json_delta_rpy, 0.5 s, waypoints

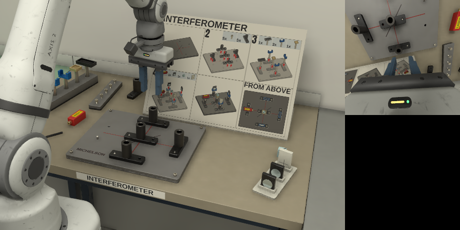R 568 -101 115, 1 0 -100, 21 98 0, 34. Base. Camera -489 -426 670, 84 21 -50, 25 -97 1

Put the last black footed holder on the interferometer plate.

{"arm": {"position": {"x": 97.4, "y": 55.5, "z": 64.7}, "rotation": {"roll": 0.3, "pitch": 0.2, "yaw": -50.6}, "grip": 0.34}}
